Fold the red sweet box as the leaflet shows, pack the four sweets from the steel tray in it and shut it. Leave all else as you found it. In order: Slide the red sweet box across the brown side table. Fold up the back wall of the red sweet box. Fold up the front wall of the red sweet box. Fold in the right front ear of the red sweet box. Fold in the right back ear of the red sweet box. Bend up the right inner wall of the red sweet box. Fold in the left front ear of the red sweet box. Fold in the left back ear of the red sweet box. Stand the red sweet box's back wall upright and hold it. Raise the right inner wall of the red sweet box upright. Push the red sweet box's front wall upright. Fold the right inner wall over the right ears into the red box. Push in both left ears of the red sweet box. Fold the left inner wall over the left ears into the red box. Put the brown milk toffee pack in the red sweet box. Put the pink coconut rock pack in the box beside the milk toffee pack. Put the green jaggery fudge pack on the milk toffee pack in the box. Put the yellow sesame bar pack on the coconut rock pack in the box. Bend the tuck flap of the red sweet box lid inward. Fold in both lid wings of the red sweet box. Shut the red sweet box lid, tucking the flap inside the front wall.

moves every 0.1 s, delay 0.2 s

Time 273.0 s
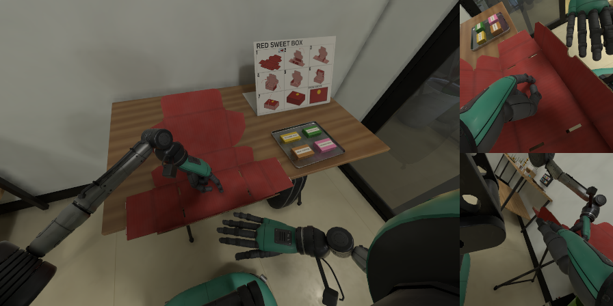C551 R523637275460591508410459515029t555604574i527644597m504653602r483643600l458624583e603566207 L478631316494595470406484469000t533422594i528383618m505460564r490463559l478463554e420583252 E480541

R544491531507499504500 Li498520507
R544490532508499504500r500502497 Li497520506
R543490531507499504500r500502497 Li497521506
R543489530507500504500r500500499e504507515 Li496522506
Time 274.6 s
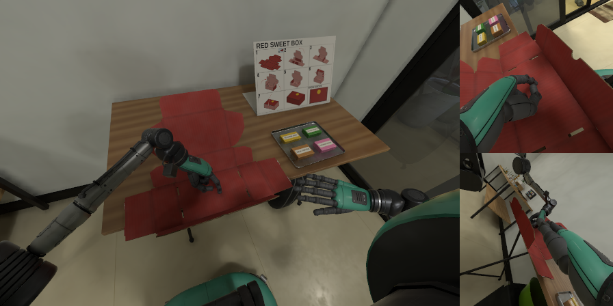C551 R566626305446580528417444501029t555604574i527644597m504653602r483645597l460623585e605572219 L479631316494595470406485469000t533422594i529392622m505460564r490463559l478463554e420583252 E480541

hold
hold
Li495517504
hold
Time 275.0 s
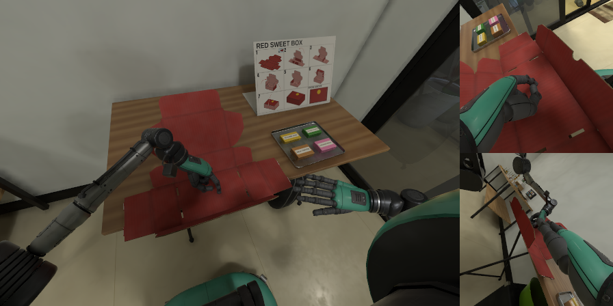C551 R565626305446580528417444501029t555604574i527644597m504653602r483645597l460623585e605572219 L479631316494595470406485469000t533422594i529393622m505460564r490463559l478463554e420583252 E480541

Li496516504
Rt500499501i500498502m500499501 Li496515504
Rt498496506i501492508m500479516r500490509l500498502 Li496514504
Rt496488513i502482516m500422521r503449524l503476517
Rt489481517i502477518m501392484r506404503l511433513 Li495514503
Rt480479514i501475516m501412447r507405456l517417480
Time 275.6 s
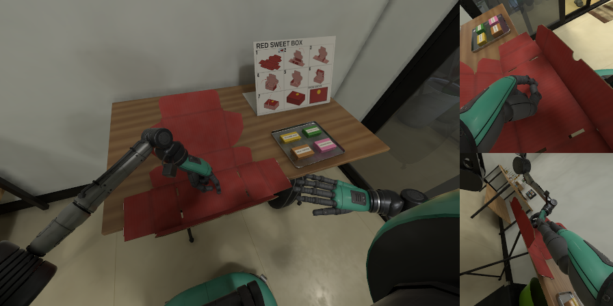C551 R565626305446580528417444501023t554602578i527639602m504642612r483640602l460622586e605572219 L479630316494595470406485469000t533422594i529393623m505460564r490463559l478463554e420582252 E480541

Ri500482510m501459444r505441442l513440454
Rt488495501l509478456 Li495513503
Rt496497501r500500488 Li495512503
Rt499497502m500501495r500501494l501501494
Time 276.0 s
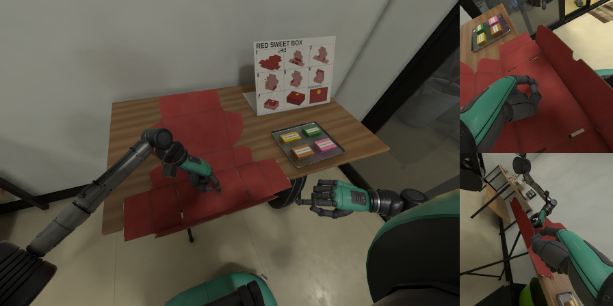C551 R565626305446580528417444501000t535581594i529612621m505539570r490536568l477536566e605572219 L479631316494595470406485469000t533422594i529393622m505460564r490463559l478463554e420583252 E480541

R496507504501501501500t500497501r500502496 Li495511503
R489519510504503503500
R482526512505504505500 Li496510503
R477523509505502505500
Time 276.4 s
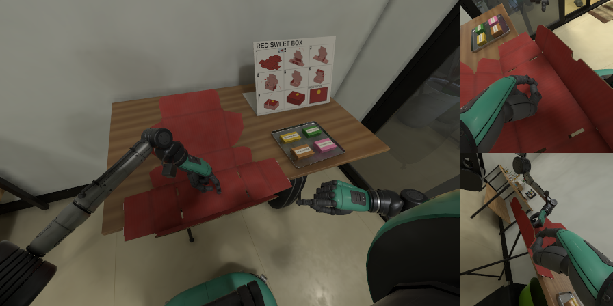C551 R564628306446579529418443501000t533578595i529610622m505540564r490538560l478538555e603575220 L479631316494595470406485469000t533422594i529392622m505460564r490463559l478463554e420583252 E480541

R475516504504500505500e488514505
R473510500503498504500e491510504 Li496510502
R475503507503496503500e495509510 Li495510502
R480494521502494502500e500509523 Li495509502
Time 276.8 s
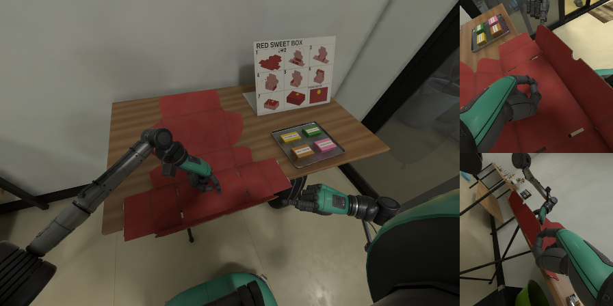C551 R555636309441572536422437499000t533578594i529610622m505540564r490538559l478538555e598582222 L478631316494595470406485469000t533422594i529392622m505460564r490463559l478463554e420582252 E480541

R483489532499495499500e505506531 Li496510503
R482490534495499495500e507501529
R478488523492503491500
R475480506491504490500
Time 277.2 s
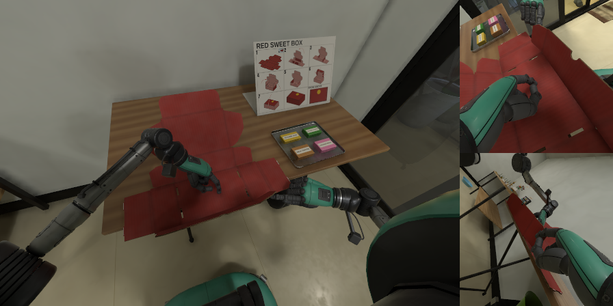C551 R546634317438572532423436493000t533578594i530610622m505540564r490538559l478538555e599584232 L478631316494595470406485469000t533422594i529391621m505460564r490463559l478463554e419582252 E480541

R471479492492501490500
R468485486494496491500i499502499
R468493482495494492500e513486509 Li495509503
R472498477496494493500i500503498e512486506 L496511497498500506500
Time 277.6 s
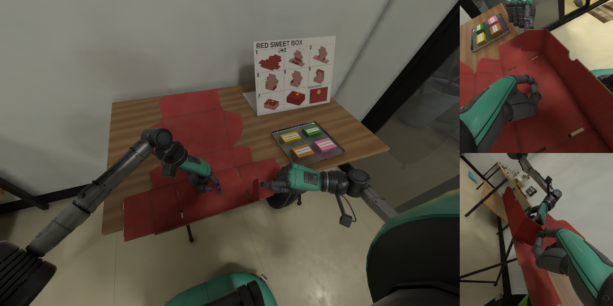C551 R536627318450583525415448501000t533578594i528608622m505540564r490538559l478538555e605578234 L478631316494595470406485469000t533422594i529391621m505460564r490463559l478463554e420582253 E480541

R486498487497496496500i501503498
R508495510498500501500i501503499 Li495509503
R528492527497503503500 Li495509503
R540492528495504501500i501502500
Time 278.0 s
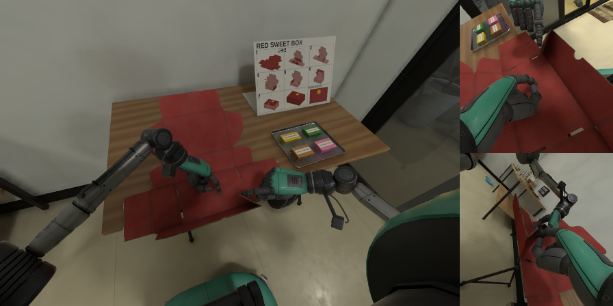C551 R528626312455588517411455498000t533578594i528610621m505540564r490538559l478538555e608575237 L478631316494595470406485469000t533422594i529390621m505460564r490463559l478463554e420583252 E480541

R542493527491504498500i501499501
R537497532487503496500i500498501e510486533
R526500538484503494500
R514503539483503492500
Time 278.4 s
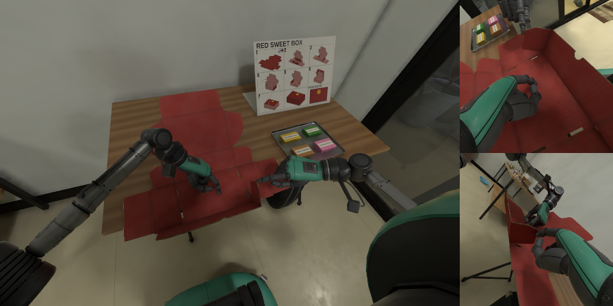C551 R543623323455589512411455507000t533578594i529612621m505540564r490538559l478538555e610572244 L478631316494595470406485469000t533422594i528390621m505460564r490463559l478463554e419583252 E480541

R506503538484504492500 Li496509503
R502503538484504491500
R500503538484504491500
R500503538485504491500
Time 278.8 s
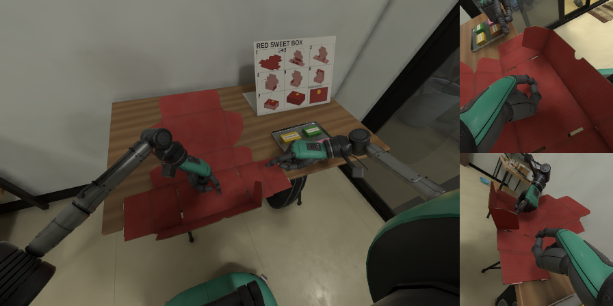C551 R550624337465593492408467520000t533578594i529610621m505540564r490538559l478538555e609568264 L478631316494595470406485469000t533422594i529390621m505460564r490463559l478463554e419583252 E480541

R495505537485504491500
R487509535485505491500
R480512532485505492500 Li496508503
R476513527486504492500
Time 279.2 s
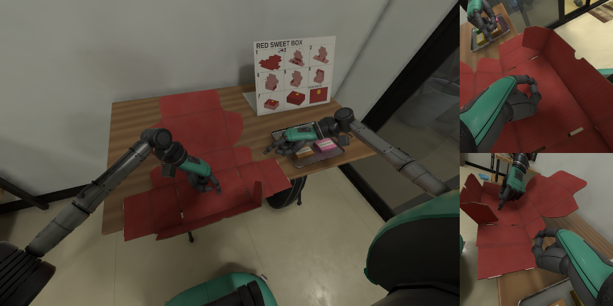C551 R549626351476593472406485530000t533578595i529610621m505540564r490538559l478538555e597571283 L478631316494595470406485469000t533422594i529391622m505460564r490463559l478463554e419583252 E480541

R472509517487501493500
R469505503489498494500
R476498488492496496500
R492491477494495499500 L498511497
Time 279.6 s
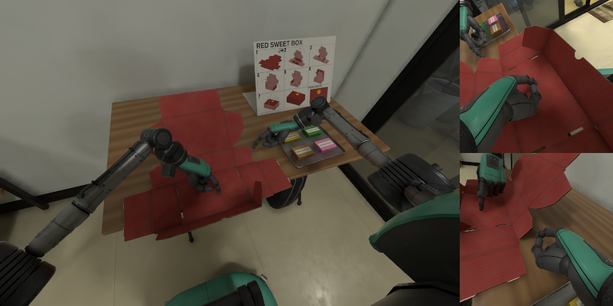C551 R539630358484588454406501535000t533578595i529610621m505540564r490538559l478538555e581571296 L478631316494595470406485469000t533422594i529390622m505460564r490463559l478463554e419582252 E480541

R504488470499497503500 Li495508503
R505492466506500508500
R496492468510501510500 Li495507502
R483487476510501510500i501499500e528498471
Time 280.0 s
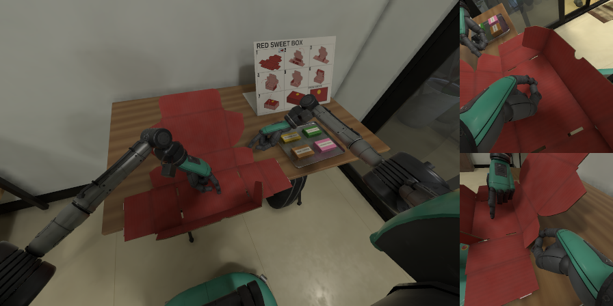C551 R536627349486585450405502530000t533578594i528610621m505540564r490538559l478538555e590573287 L478631316494595470406485469000t533422594i529391622m505460564r490463559l478463554e420582252 E480541

R472488488510499510500e511501485
R465497497511496511500i502501499e495510495
R462506504512494512500
R461512508511493512500i502503499
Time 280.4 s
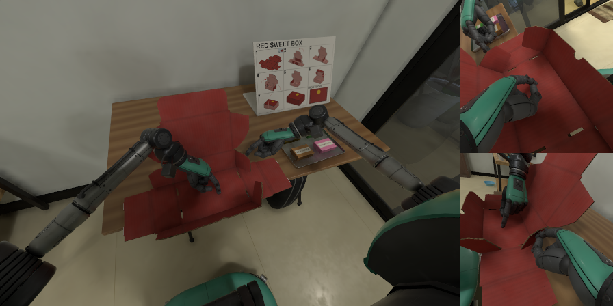C551 R528623341474589463406485530000t533578595i527607622m505540564r490538559l478538555e596574280 L478631316494595470406485469000t533422594i529391622m505460564r490463559l478463554e419583252 E480541

R479507507507495507500
R512494500500498500500
R541484499498501495500i501502499
R553484504499502494500
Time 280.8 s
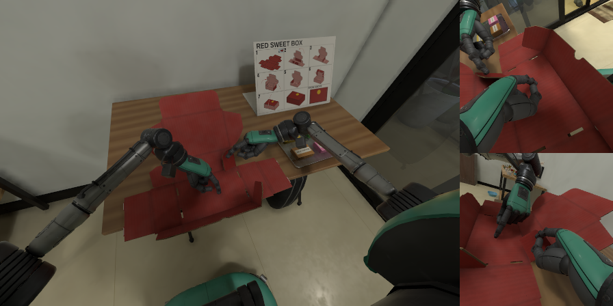C551 R517626343465589472407470519000t533578595i529609621m505540564r490538559l478538555e592578280 L478631316494595470406485469000t533422594i529390622m505460564r490463559l478463554e420583252 E480541

R554491506502503496500i499500500
R553501501506504498500
R545509490509505503500e529485470
R532511481511506508500 Li496506502
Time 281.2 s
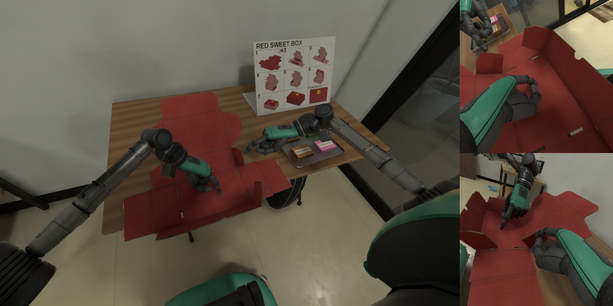C551 R537620344470592473406476522000t533578595i530611621m505540564r490538559l478538555e602571275 L478631316494595470406485469000t533422594i529390622m505460564r490463559l478463554e419583252 E480541

R522512476512507511500
R517513476512508512500
R517513476512508513500
R517513476512508513500
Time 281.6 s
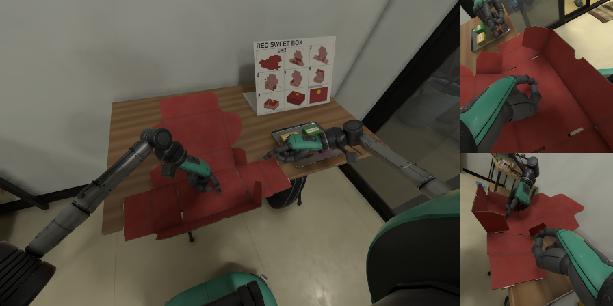C551 R549624337458590492411462526000t533578595i529610621m505540564r490538559l478538555e610570258 L478631316494595470406485469000t533422594i529390621m505460564r490463559l478463554e419583252 E480541

R517513476512508513500e489519453
R516514476512508512500e485518457
R514516476512509513500e480520462
R511521476510509514500
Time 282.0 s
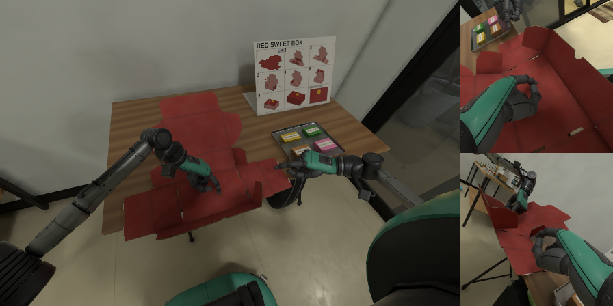C551 R556628328443581513424441527000t533578595i529610621m505540564r490538559l478538555e606578239 L478631316494595470406485469000t533422594i529390621m505460564r490463559l478463554e419583252 E480541

R507524477508508515500
R505526478508508515500
R504527478507508516500
R504527478507508516500
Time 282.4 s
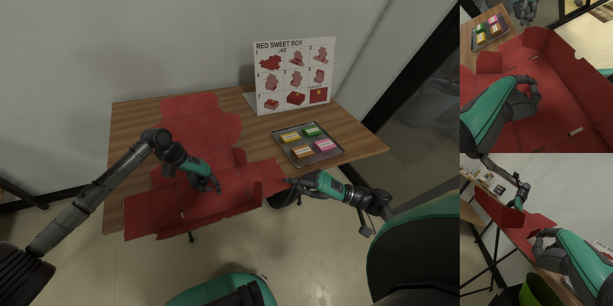C551 R559635319431565531440424526000t533578595i529610621m505540564r490538559l478538555e595586228 L478631316494595470406485469000t533422594i529390621m505460564r490463559l478463554e419583252 E480541

R502521483506507513500
R500511492
R500503499
hold
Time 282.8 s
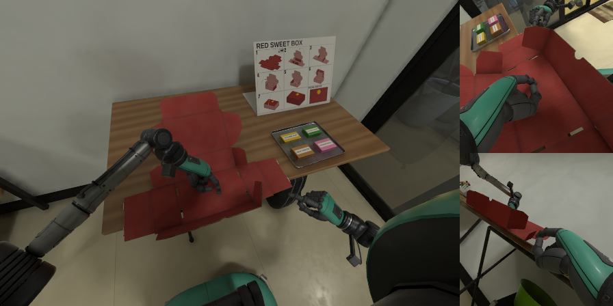C551 R560644311424547545460412523000t533578595i529610621m505540564r490538559l478538555e586593227 L478631316494595470406485469000t533422594i529390621m505460564r490463559l478463554e419583252 E480541

hold
R500501501
R500504501
R500520503
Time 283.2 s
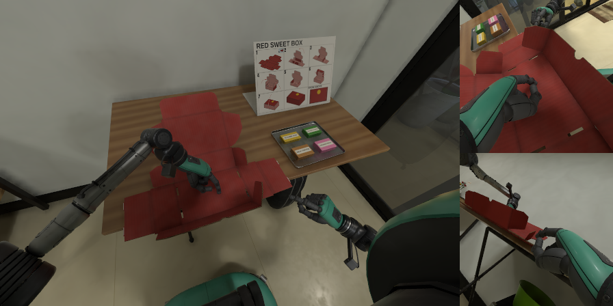C551 R560644311424547545459412523000t533578595i529610621m505540564r490538559l478538555e586593227 L478631316494595470406485469000t533422594i529390621m505460564r490463559l478463554e419583252 E480541

R499534505
R496528512
R493512519e497504524
R491501523
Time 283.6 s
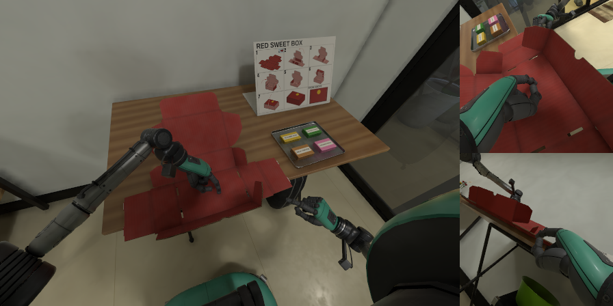C551 R560654313424546545460411523000t533578595i529610621m505540564r490538559l478538555e583596236 L478631316494595470406485469000t533422594i529390621m505460564r490463559l478463554e419583252 E480541

R491497522 Li495506502
R494484515
R496469507499500499500
R496458501499498493500
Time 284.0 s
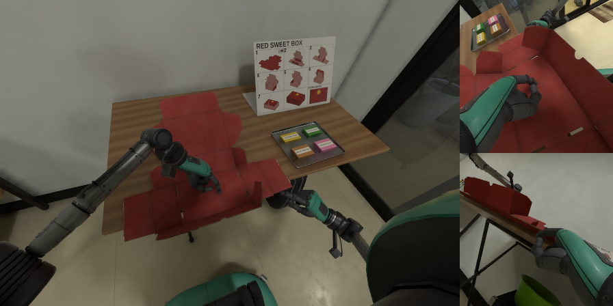C551 R556652321424547545459412523000t533578595i529610621m505540564r490538559l478538555e583596241 L478631316494595470406485469000t533422594i529390621m505460564r490463559l478463554e419583252 E480541

R493455499498497489500e524480463
R485458497499498490500e520480468
R477464496499499495500
R474470496497497496500
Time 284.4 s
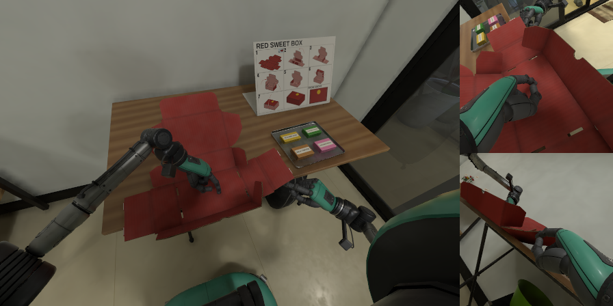C551 R553635320429557541448418524000t533578595i529609622m505540564r490538559l478538555e591589227 L478631316494595470406485469000t533422594i528390621m505460564r490463559l478463554e419583252 E480541

R475476496495495494500i500502500
R477479496492493491500
R477481495491493489500i501502499e526478504
R471486493494495492500i501503499e519483503
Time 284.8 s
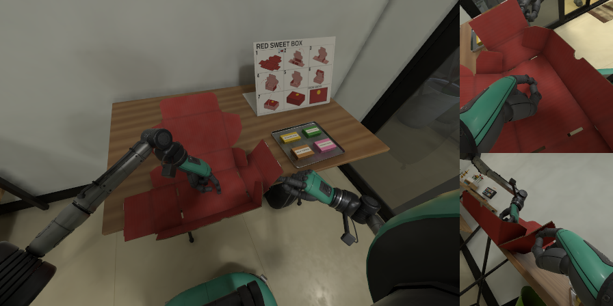C551 R544625318432566533440425526000t533578595i528609622m505540564r490538559l478538555e596584222 L478631316494595470406485469000t533422594i529390621m505460564r490463559l478463554e420583252 E480541

R469491493497497497500
R493490505498497497500i501502499
R522485519498494495500
R538482530498492492500e524482537 Li496506503
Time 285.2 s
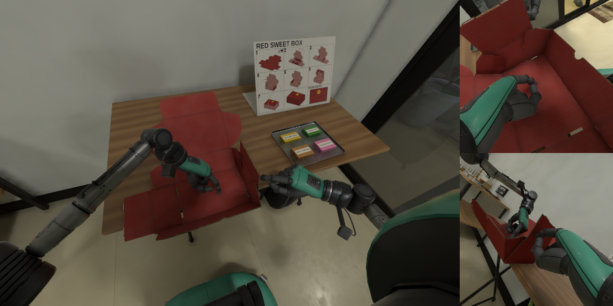C551 R535620316436573525432432527000t533578595i529611621m505540564r490538559l478538555e602579224 L478631316494595470406485469000t533422594i528390621m505460564r490463559l478463554e420583252 E480541

R537482534497490490500e525478544
R532482535497489487500e523474550
R526481535497489486500e518472552 Li496505502
R511480530497489485500i500499500 Li496507502
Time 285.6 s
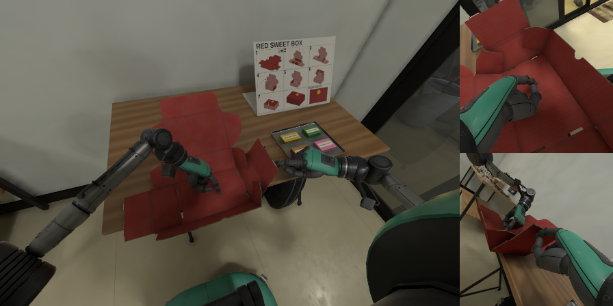C551 R550613328444582514420443519000t533578595i529611621m505540564r490538559l478538555e611570241 L478631316494595470406485469000t533422594i529390622m505460564r490463559l478463554e419583252 E480541

R493480524498489485500 Li496507502
R474479516498488485500
R462479512499489485500 Li496504501
R462481508500490487500 Li496505501
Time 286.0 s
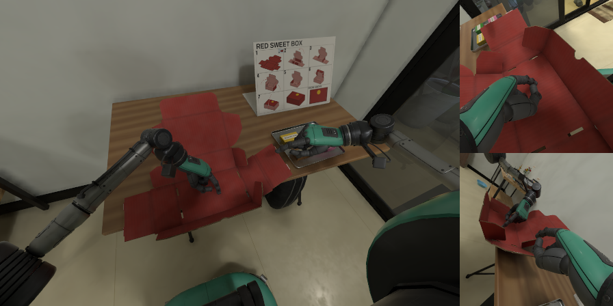C551 R549606337461592503408461507000t533578595i529610621m505540564r490538559l478538555e615558260 L478631316494595470406485469000t533422594i529391622m505460564r490463559l478463554e419583252 E480541

R469485506500492489500e493487529
R474487505500494491500e487511522
R481492504500496495500
R491496502500498498500
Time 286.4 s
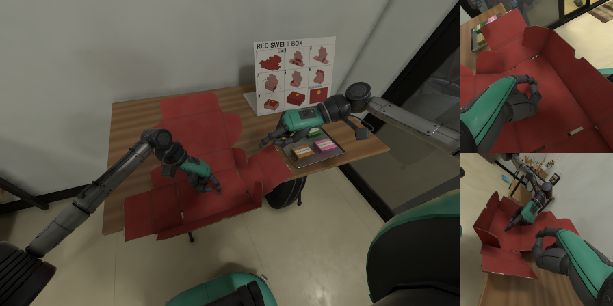C551 R537599339478597499403477495000t533578595i529610621m505540564r490538559l478538555e613551273 L478631316494595470406485469000t533422594i529390621m505460564r490463559l478463554e420583252 E480541

R498500501 Li496506502
hold
Li496507503
Rt500499502i499501500
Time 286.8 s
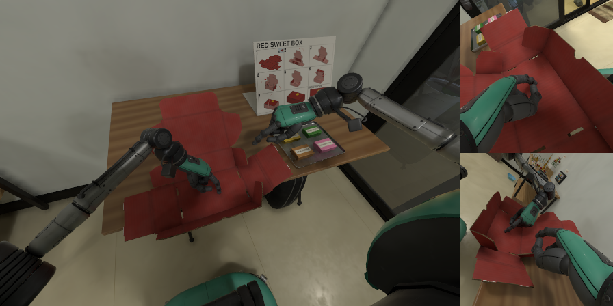C551 R535598340479598499402479493000t533578595i529610621m505540564r490538559l478538555e611554275 L478631316494595470406485469000t533422594i529390621m505460564r490463559l478463554e419583252 E480541

Rt501484516i498506497m500501511r500499503l500500501
Rt497445532i495513492m500517538r499503528l501497511 Li496506503
Rt488408522i494516489m499555551r497536553l498513541
Rt484407501i494514489m499584533r497583545l494555548
Rt485433484m499575509r499584522l489587519 Li496505502
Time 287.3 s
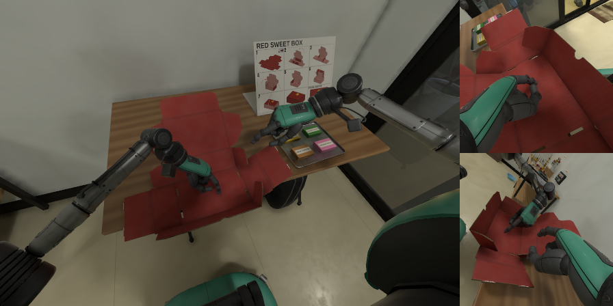C551 R535598340479598499402479493040t530532625i525621614m505554600r489540587l478534569e611554275 L478631316494595470406485469000t533422594i529390622m505460564r490463559l478463554e419583252 E480541

Rt492466482r500556497l493576491
Rm500516494r501519493l497540478
Rm500505497r500511493l500512489
Rr500508495l500504496
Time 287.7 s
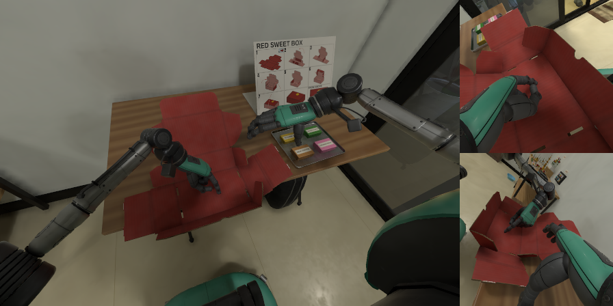C551 R535598340479598499402479493096t516465608i521629607m504628610r488623609l469621588e611554275 L478631316494595470406485469000t533422594i529390622m505460564r490463559l478463554e419583252 E480541

Rl500502498 Li495505501
Rt498500499
R496501497500499498500t500504504i500496504m500495504r500496504l502497504 L498503498
R485502487501497491500t500510508i500490508m500490509r500490508l502492509 L498483498i495507501e495491506
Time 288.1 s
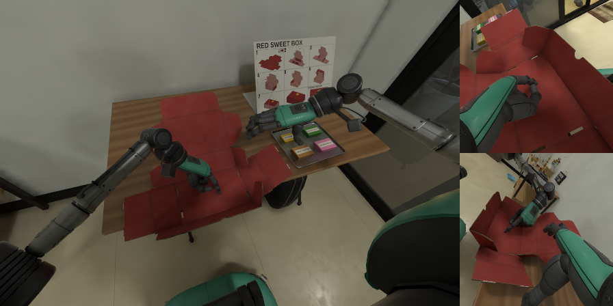C551 R535598340479598499402479493096t515464607i521629607m504631608r488630604l469625584e611554275 L478631316494595470406485469000t533422594i529390621m505460564r490463559l478463554e419583252 E480541

R474503477501496485500t501512509i500488510m500488510r500489510l502490511 L492467497500499504500
R468503472501495483500t500510507i500487509m500488509r500488509l502489510 L480465493505496499500i501500500
R472503474501496486500t500507504i500488508m500487508r500488508l501489509 L468476488508494494500i504496499
R484501485501497492500t500504502i500487507m500487507r500487507l500489508 L463482486509494491500i504494499
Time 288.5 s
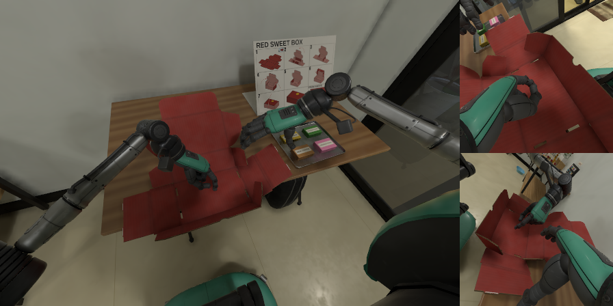C551 R527599332496600499401496488096t515475616i521618617m504619618r488619614l472615594e609554278 L474621314493596472407483467000t533422594i524396623m505460564r490463559l478463554e414580250 E480541

R495500495t500504502i500489506m500488505r500488505l500490507 L463483487510494491500
R500500500500500500500t500504503i500488504m500488503r500489503l500491506 L464484488510494491500
R494502498501500500500t500506504i500490502m500490501r500490501l501493504 L465488486510493491500
R478507491502499497500t500508504m500495500r500495500l500499501 L466496480511493491500
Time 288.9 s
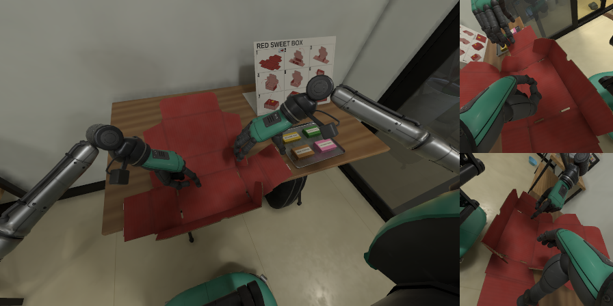C551 R523600328504600500401504486096t515481619i521604625m504604625r488604621l472602603e607556280 L460614310507599486409500458000t533422594i528390621m505460564r490463559l478463554e400582234 E480541

R463511485503498495500t500511504m500497500r500496500l500498501 L467504474512492492500
R456512483504498495500t500511503i500501500m499500500 L468508472513492492500
R459516484504498495500t500509503i500496501m500497500 L469509472514492492500
R467525487503499497500t500502500i500499500m500499500 L471509473513493492500
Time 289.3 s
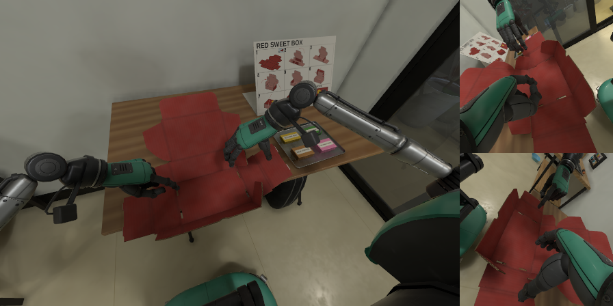C551 R511603324509600504402510484091t515491624i521597626m504598625r488598622l472598606e600564284 L448614301519598504415518450000t533422594i528390621m505460564r490463559l478463554e391580211 E480541

R476534491t500502500i500499500 L473510472513493492500
R483539494501500500500t500514502i500495501m500497500 L478513469513492492500
R488540496t500502500i500502500m500501500 L484518464514492494500
R492538498t500507501i500497500m500498500 L492523459514493495500
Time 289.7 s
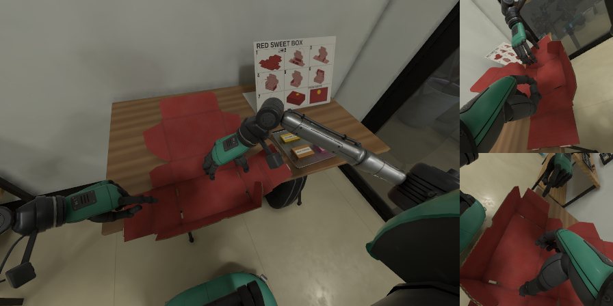C551 R500616319512599507402513483083t515497625i521595626m504596625r488597622l472597606e592572286 L437617290528593525424537448000t533422594i528390621m505460564r490463559l478463554e387572187 E480541

R495532499t500493498i500504499m500502500 L497525456514493496500
R498522500t500499500i500501500m500499500 L499527455513492496500
R500514500t500495499i500503500m500502500 L499523460511493497500
R501511500i500501500m500501500 L499514476
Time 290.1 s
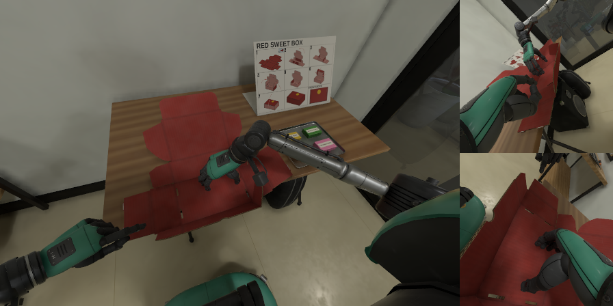C551 R498628319512599507402513483082t515499625i521595626m504596625r488597622l472597606e589577284 L435626274530584546432552449000t533422594i528390621m505460564r490463559l478463554e402572163 E480541

R500509500 L500506492502499500500
R500507501
Ri500502499
hold
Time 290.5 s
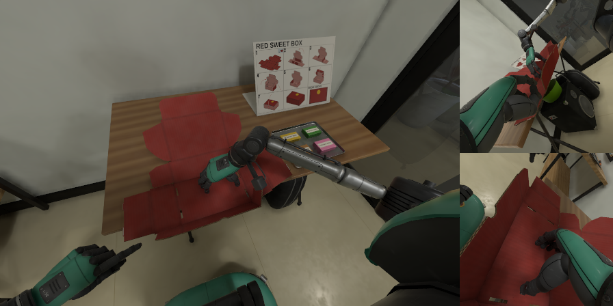C551 R497631319510599507402511483084t515497625i521595626m504597625r488597622l472597606e589578284 L435629269530580552434556450000t533422594i528390621m505460564r490463559l478463554e411574157 E480541

hold
Ri500503499
Ri500504499
hold
Ri499504500
Ri499505500 L500500500
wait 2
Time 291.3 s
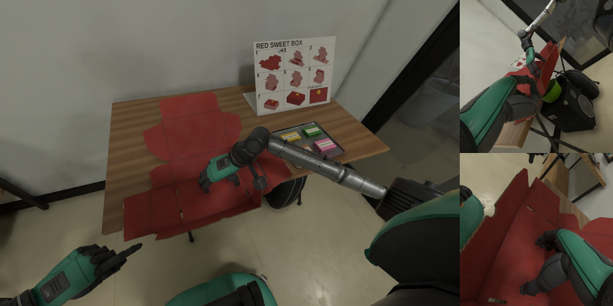C551 R497631319510599507402511483084t515497625i521595625m504597625r488597622l472597606e589578283 L435629269530581551434556450000t533422594i528390621m505460564r490463559l478463554e410574157 E480541

Ri499505499
hold
Ri499506499 L505507498503496500500
L511516494507492501500
L517521495509491501500
